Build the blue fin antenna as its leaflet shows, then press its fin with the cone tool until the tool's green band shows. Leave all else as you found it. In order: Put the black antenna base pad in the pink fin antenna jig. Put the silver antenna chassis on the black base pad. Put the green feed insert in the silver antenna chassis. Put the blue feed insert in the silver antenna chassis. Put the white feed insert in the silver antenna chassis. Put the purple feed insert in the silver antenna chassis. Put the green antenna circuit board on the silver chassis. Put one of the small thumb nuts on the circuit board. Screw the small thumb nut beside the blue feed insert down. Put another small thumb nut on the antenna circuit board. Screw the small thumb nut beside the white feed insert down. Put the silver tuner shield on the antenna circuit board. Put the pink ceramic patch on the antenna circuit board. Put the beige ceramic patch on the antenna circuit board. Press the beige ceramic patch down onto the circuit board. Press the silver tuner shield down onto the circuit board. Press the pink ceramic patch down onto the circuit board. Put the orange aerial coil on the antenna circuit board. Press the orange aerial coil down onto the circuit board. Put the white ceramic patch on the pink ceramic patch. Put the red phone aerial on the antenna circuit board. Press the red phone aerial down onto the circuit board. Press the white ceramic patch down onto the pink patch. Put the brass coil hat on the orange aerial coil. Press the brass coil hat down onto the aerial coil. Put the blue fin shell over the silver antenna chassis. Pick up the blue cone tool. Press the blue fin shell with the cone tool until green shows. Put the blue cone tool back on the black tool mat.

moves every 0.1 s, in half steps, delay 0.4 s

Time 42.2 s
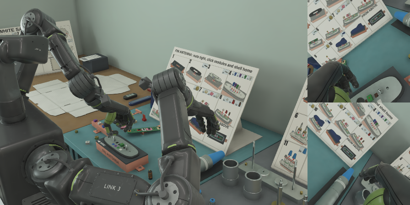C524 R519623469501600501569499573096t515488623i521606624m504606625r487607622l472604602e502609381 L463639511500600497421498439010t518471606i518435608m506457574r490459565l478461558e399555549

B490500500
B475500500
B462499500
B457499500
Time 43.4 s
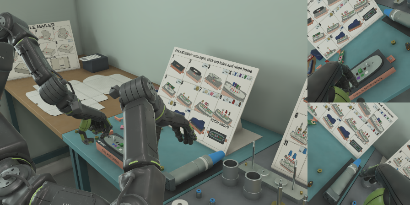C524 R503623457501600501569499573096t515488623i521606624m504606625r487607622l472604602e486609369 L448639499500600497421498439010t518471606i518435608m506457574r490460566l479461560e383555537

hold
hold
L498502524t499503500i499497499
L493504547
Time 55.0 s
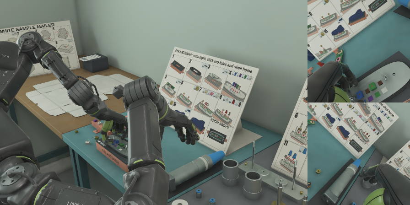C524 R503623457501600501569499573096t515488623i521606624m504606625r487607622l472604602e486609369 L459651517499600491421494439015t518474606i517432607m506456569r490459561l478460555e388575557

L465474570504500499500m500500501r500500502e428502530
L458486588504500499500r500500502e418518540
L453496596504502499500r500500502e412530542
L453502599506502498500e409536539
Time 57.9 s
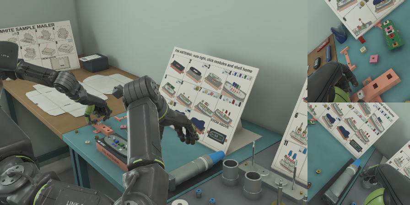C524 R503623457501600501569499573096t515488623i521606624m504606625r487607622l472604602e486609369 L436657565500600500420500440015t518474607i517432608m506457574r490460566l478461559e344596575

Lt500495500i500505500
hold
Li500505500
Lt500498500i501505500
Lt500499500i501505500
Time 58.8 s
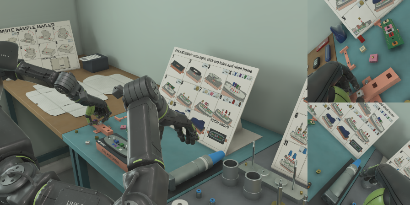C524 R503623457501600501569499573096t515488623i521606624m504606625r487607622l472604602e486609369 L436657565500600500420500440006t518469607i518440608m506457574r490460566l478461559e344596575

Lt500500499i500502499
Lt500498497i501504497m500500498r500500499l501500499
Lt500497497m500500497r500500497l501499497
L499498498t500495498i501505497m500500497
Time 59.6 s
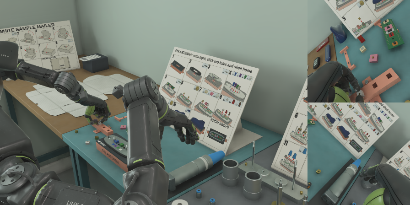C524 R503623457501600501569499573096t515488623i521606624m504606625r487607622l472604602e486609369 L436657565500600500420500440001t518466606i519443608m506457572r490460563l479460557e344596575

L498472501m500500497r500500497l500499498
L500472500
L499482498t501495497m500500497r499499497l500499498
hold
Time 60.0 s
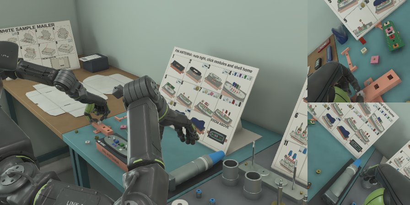C524 R503623457501600501569499573096t515488623i521606624m504606625r487607622l472604602e486609369 L436653565500600500420500440001t517466607i519444608m506457568r491460560l479460555e344595575

hold
Lm500499498r500499499l500499499
L500496500
L502478496
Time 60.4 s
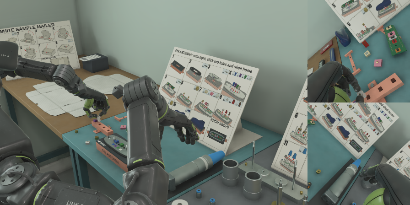C524 R503623457501600501569499573096t515488623i521606624m504606625r487607622l472604602e486609369 L436650565500600500420500440001t518466607i518444608m507456565r490459557l478459552e343594575

L508460487498500501500
L519452464e529462489
L531454440497498502500e548450485
L541466421494498502500e566450482
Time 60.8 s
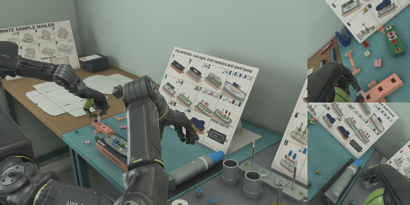C524 R503623457501600501569499573096t515488623i521606624m504606625r487607622l472604602e486609369 L436648565500600499420500440002t518467607i519444608m506456563r490458556l478458551e343594574

L546480410494500502500e578452478
L548490406494500502500e583458474
L549496407493500500500e586464469
L547498409491500501500e585468463
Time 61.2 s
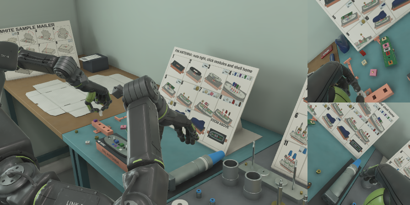C524 R503623457501600501569499573096t515488623i521606624m504606625r487607622l472604602e486609369 L442639553499600497421497439002t518467607i519444608m506456563r490458556l478458551e353585571

L546498407492500503500
L546502407494500502500
L547506409494500499500
L540516419494500499500e573492454
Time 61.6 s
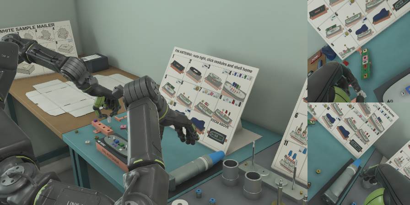C524 R503623457501600501569499573096t515488623i521606624m504606625r487607622l472604602e486609369 L453638533498600492421493439002t518467607i519444608m506456563r490458556l478458551e372576564

L532528435496500501500e562498460
L519534461
L505534484497500500500
L498520497
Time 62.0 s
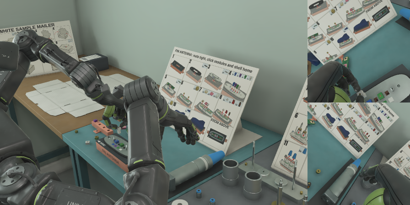C524 R503623457501600501569499573096t515488623i521606624m504606625r487607622l472604602e486609369 L463640513496599488421490439002t518467607i519444608m506456563r490458556l478458551e389573554

hold
L498498501
hold
hold
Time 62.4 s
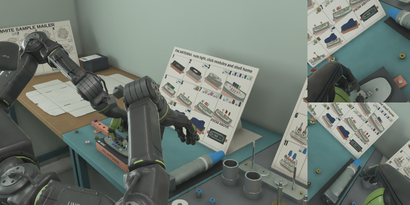C524 R503623457501600501569499573096t515488623i521606624m504606625r487607622l472604602e486609369 L466646508496599487421489440002t518467607i519444608m506456563r490458556l478458551e396575552

L496498501500502500500
L494498499500504500500
L494500499
hold
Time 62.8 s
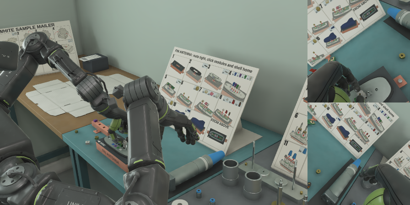C524 R503623457501600501569499573096t515488623i521606624m504606625r487607622l472604602e486609369 L466646508496599487421489440002t518467607i519444608m506456563r490458556l478458551e396575552

L497502502
L498502504
L498502504
L498502501
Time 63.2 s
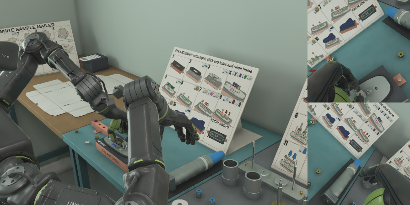C524 R503623457501600501569499573096t515488623i521606624m504606625r487607622l472604602e486609369 L466647508496599487420489441002t518467607i519444608m506456563r490458556l478458551e395575552

L498502501
L497504500
hold
hold
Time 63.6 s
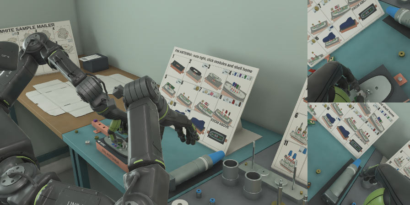C524 R503623457501600501569499573096t515488623i521606624m504606625r487607622l472604602e486609369 L466647508496599487420489441002t518467607i519444608m506456563r490458556l478458551e396576552

hold
hold
hold
Lt499495498m500499500r500499499
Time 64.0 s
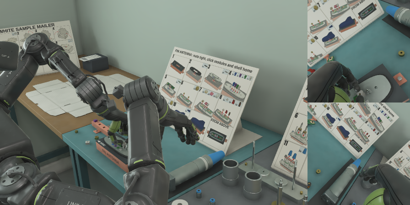C524 R503623457501600501569499573096t515488623i521606624m504606625r487607622l472604602e486609369 L466648508496599487420489441002t518467607i518444608m506456563r490458556l478458551e396576552

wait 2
L497502502
L497506502
L498508501
L497508500
L497508500
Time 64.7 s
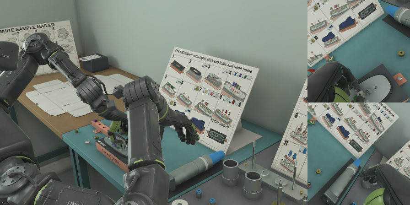C524 R503623457501600501569499573096t515488623i521606624m504606625r487607622l472604602e486609369 L466648508496599487420489441002t517467607i519444608m506455563r490457556l478458551e396576552

hold
L498502501
hold
hold
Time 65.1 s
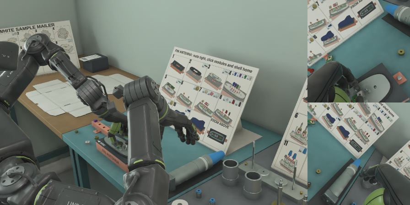C524 R503623457501600501569499573096t515488623i521606624m504606625r487607622l472604602e486609369 L466650508496599487420489441002t517467607i519444608m506455563r490457556l478458551e397577553

Lt500496498i501504498
Lt500499499i500502499
Lt500501500i500499500
Lt500504500i500497500
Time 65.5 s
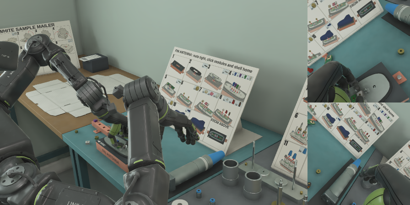C524 R503623457501600501569499573096t515488623i521606624m504606625r487607622l472604602e486609369 L466651508496599487420489441002t517467607i519444608m506455563r490457556l478458551e397577553

Lt500506500i499494500
Lt500508501i499489500m500501505r500500503l501502502
Lt500504500m500502507r500501503l500501503
Lm500502507r500502507l501502506
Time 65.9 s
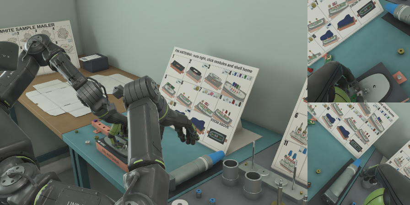C524 R503623457501600501569499573096t515488623i521606624m504606625r487607622l472604602e486609369 L466651508496599487420489441003t517467607i518444608m506455563r490457556l478458551e397577553

Lm500500506r500501504l500501503
Lm500500505l501502503
L497494502i500500499r500500502l500501503
L495480504
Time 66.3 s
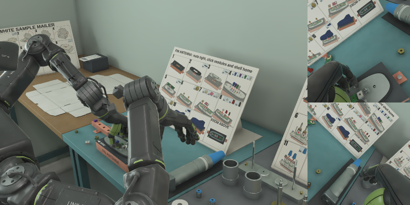C524 R503623457501600501569499573096t515488623i521606624m504606625r487607622l472604602e486609369 L466651508496599487420489441015t517474607i518433608m506456568r490458558l478459553e397577553

L491464511502502499500r500500502
L481460531r500500502e461484514
L469466552503500498500e443488527
L460478574503498498500e431500541
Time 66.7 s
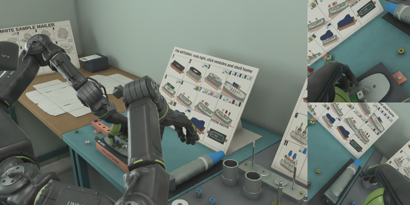C524 R503623457501600501569499573096t515488623i521606624m504606625r487607622l472604602e486609369 L466650508496599487420489441015t517474607i518432608m506457574r490459563l479461558e396576553

L452490587505498496500r500501501e423512546
L450496591506500498500e417518546
L448500592506500498500e413524541
L448502592508500497500e413530536
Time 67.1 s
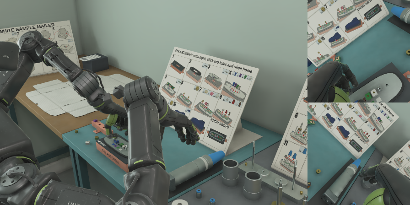C524 R503623457501600501569499573096t515488623i521606624m504606625r487607622l472604602e486609369 L461643516497599489420491441015t517474607i518432607m506457574r490459565l478461559e384575559

L447504590508500497500e412534532
L448504592508498497500e413538526
L450504591506498498500e416542521
L450508591506500498500e417548516
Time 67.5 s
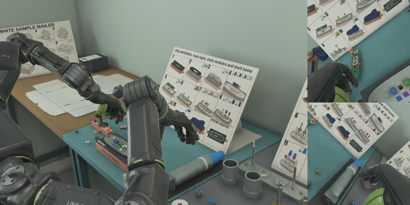C524 R503623457501600501569499573096t515488623i521606624m504606625r487607622l472604602e486609369 L451643536499600492420495440015t517474607i518432607m506457574r490460566l478461559e365580568

L453512589506500498500e423548509
L459524577506500498500
L466534559504498499500
L479538535
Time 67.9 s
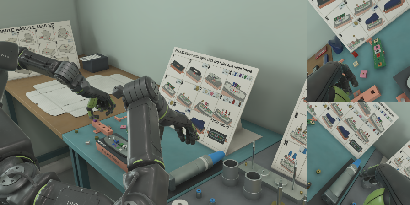C524 R503623457501600501569499573096t515488623i521606624m504606625r487607622l472604602e486609369 L440644556501600497420499440015t517474607i518432607m506457574r490460566l478461559e346589573

L492534513503500500500
L498522501
hold
hold
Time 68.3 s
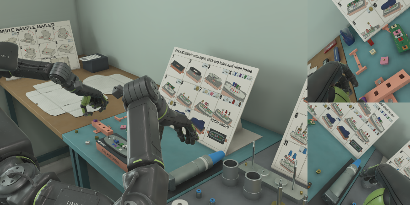C524 R503623457501600501569499573096t515488623i521606624m504606625r487607622l472604602e486609369 L431650571502600500420502439015t517474607i518432607m506457574r490460566l478461559e336598574

hold
hold
L500498500
L502498499
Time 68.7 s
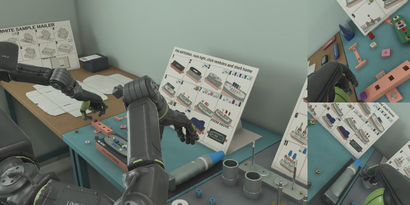C524 R503623457501600501569499573096t515488623i521606624m504606625r487607622l472604602e486609369 L431654572502600501420502440015t517474607i518432607m506457574r490460566l478461559e336600574

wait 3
L498506501498502501500
L498514501497502502500
L497514500
L499508498498500501500
hold
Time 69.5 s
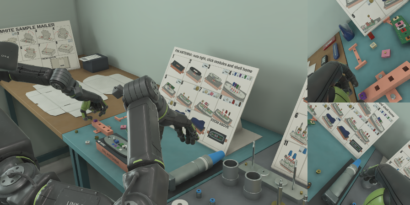C524 R503623457501600501569499573096t515488623i521606624m504606625r487607622l472604602e486609369 L431654572502600501420502440015t517474607i518432607m506457574r490460566l478461559e336600575

hold
hold
Lt500495499i500504500
hold
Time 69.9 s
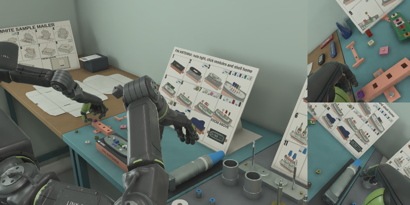C524 R503623457501600501569499573096t515488623i521606624m504606625r487607622l472604602e486609369 L431657572500600499420500440015t517474607i518432607m506457574r490460566l478461559e337600575

Li500504501
Lt500498500i500505500
hold
Lt500503501i501505500
Lt500504500i501505500
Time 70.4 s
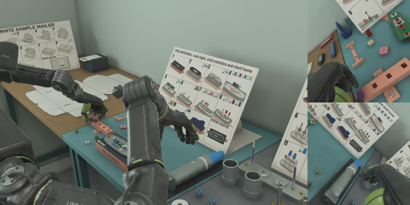C524 R503623457501600501569499573096t515488623i521606624m504606625r487607622l472604602e486609369 L431657572500600499420500440008t517470606i518436608m507457574r490460566l478461559e337600575

Li501505500
Li500505500
Li500505500
Lt500499500i500501499
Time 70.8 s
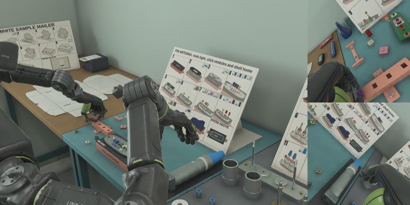C524 R503623457501600501569499573096t515488623i521606624m504606625r487607622l472604602e486609369 L431657572500600499420500440007t517471607i518441608m507457574r490460566l478461559e337600575

Lt501496499i501502498m500500498r500499498l501499499
Lt501495498i501503497m500500497r500500497l501499497
Lt501495499i501504498m500500497
Li500505498m500500497r500500497
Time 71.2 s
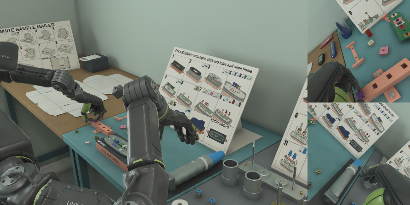C524 R503623457501600501569499573096t515488623i521606624m504606625r487607622l472604602e486609369 L431657572501600499420500440007t517472606i519445608m507457574r490460566l478461559e337600575

Lt500497499m500500497r500500497l500500498
L497496500m500500497l500500498
L497490500m500500497r500500497l500500498
L500482500i501506497m500500497l500499498
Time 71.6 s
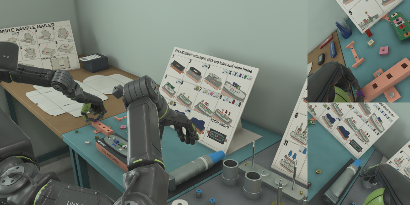C524 R503623457501600501569499573096t515488623i521606624m504606625r487607622l472604602e486609369 L431657572500600499420500440002t518468606i519445608m507457571r490460563l479460556e337600575

L500476500
L500472500m500500497r500499498l500499498
L499472498
L498478501
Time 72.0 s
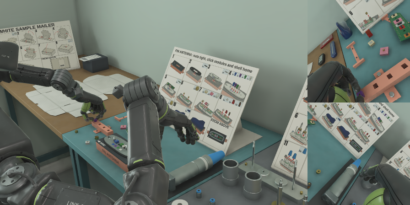C524 R503623457501600501569499573096t515488623i521606624m504606625r487607622l472604602e486609369 L431655572500600499420500440002t518467606i519445608m507456567r490460559l479460554e336600575

L498488501t499498498m500499498r499499498l500499499
hold
hold
hold
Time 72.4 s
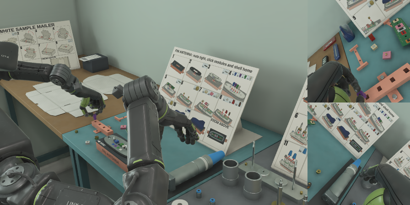C524 R503623457501600501569499573096t515488623i521606624m504606625r487607622l472604602e486609369 L431650572500600499420500440002t518467606i519445608m507456564r491459558l478459552e336599574

L502478493t500496497i502508495r500499500
L508458484
L520450463
L532456439498502501500
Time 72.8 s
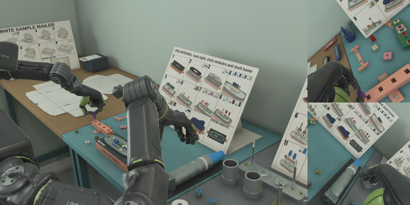C524 R503623457501600501569499573096t515488623i521606624m504606625r487607622l472604602e486609369 L431650572500600499420500440003t518467606i519445608m507455563r490458556l478458551e336599574

L540466419e562444490
L546480410e575442485
L549490405e585446480
L549496405498502501500e588454475
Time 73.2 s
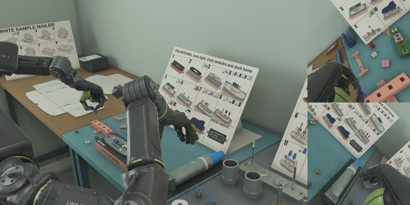C524 R503623457501600501569499573096t515488623i521606624m504606625r487607622l472604602e486609369 L435641565500600499419500441002t518467607i520444608m507455563r490458556l478458551e342592573

L548498403e591456468
L548498406e592462463
L548500406497502500500e591466456
L546506407
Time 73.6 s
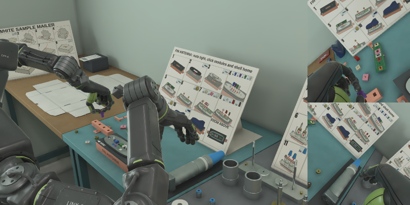C524 R503623457501600501569499573096t515488623i521606624m504606625r487607622l472604602e486609369 L446638545500600499419499441002t518467606i520444608m507455563r490458556l478458551e359580569

L542516418
L533528434
L519534459
L507534482
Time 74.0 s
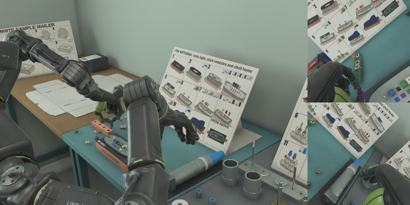C524 R503623457501600501569499573096t515488623i521606624m504606625r487607622l472604602e486609369 L456638524499600498418498442002t518467606i520444609m507455563r490458556l478458551e379573560

L499520496
hold
hold
hold
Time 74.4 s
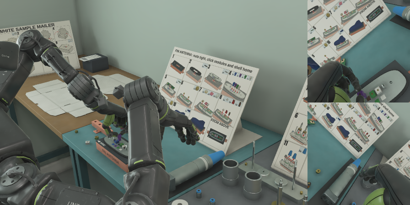C524 R503623457501600501569499573096t515488623i521606624m504606625r487607622l472604602e486609369 L462645514499600498418498442002t518467606i520444609m507455563r490458556l478458551e391574554

hold
L497498502
L495498504
hold
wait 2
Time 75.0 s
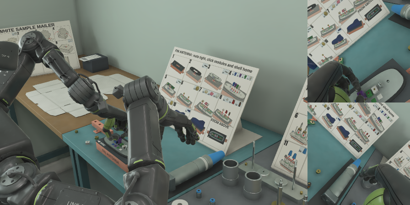C524 R503623457501600501569499573096t515488623i521606624m504606625r487607622l472604602e486609369 L462646514499600498418498442002t518467606i520444609m507455563r490458556l478458551e392574554

L496498501500498500500
L494498499500494500500
hold
L497500500e501494494
L497502502
